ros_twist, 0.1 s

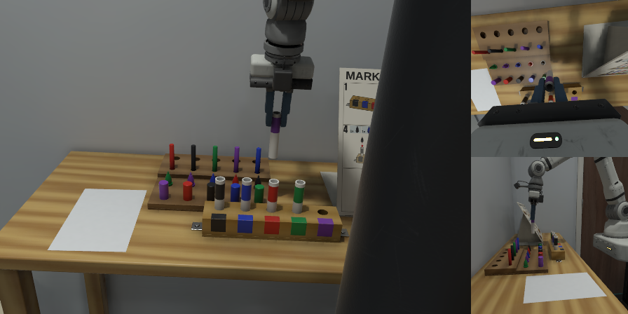R 590 95 181, 12 -1 -99, -6 -100 0, 17. Base. Camera -177 219 463, 90 -6 -43, -4 -100 4

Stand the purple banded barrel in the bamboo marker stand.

twist: {linear: {x: -0.180, y: -0.148, z: 0.000}, angular: {x: 0.00, y: 0.00, z: 0.00}}
gripper: {position: 0.000}
cmd_vel: {linear: {x: 0.000, y: 0.000}, angular: {z: 0.00}}
